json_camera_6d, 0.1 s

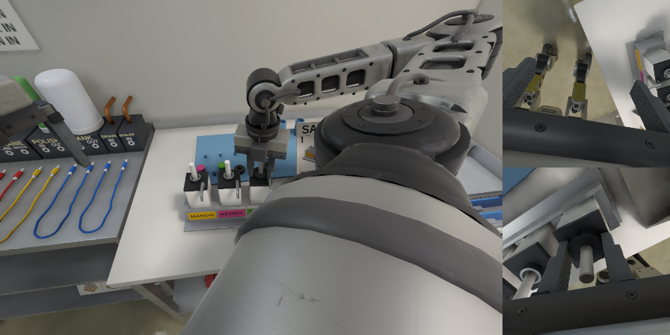R 23 11 513, 0 70 72, 98 15 -15, 35. L -272 25 257, 0 70 72, 49 -62 61, 110. Base. Head -61 46. Camera 536, 0 -70 -72
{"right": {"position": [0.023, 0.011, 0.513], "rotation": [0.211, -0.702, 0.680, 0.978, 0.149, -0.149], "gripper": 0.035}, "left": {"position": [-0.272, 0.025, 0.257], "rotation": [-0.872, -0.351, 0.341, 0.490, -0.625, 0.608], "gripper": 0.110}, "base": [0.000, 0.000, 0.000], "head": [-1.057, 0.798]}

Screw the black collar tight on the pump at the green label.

{"right": {"position": [0.023, 0.011, 0.513], "rotation": [0.219, -0.699, 0.681, 0.976, 0.161, -0.148], "gripper": 0.048}, "left": {"position": [-0.272, 0.025, 0.257], "rotation": [-0.872, -0.351, 0.342, 0.490, -0.625, 0.608], "gripper": 0.110}, "base": [0.000, 0.000, 0.000], "head": [-1.057, 0.798]}
